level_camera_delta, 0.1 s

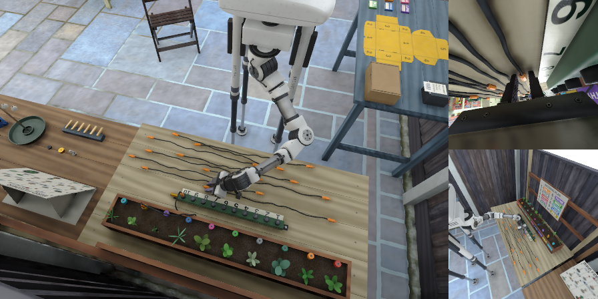R -100 1135 460, -66 73 18, -26 0 -96, 22. Base. Camera 1151, -2 86 51, 100 2 0

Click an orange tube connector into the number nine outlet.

R500500500500500500478 B500500500
